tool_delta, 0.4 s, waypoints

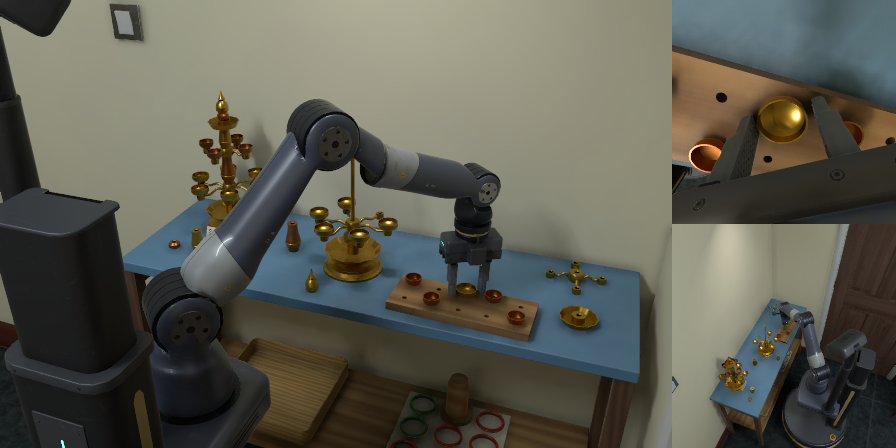R 253 738 1147, 0 100 0, 99 0 16, 51. Base. Camera 774, -1 46 89, 100 1 0

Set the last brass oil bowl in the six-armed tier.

R500500500500500500480 B500500500
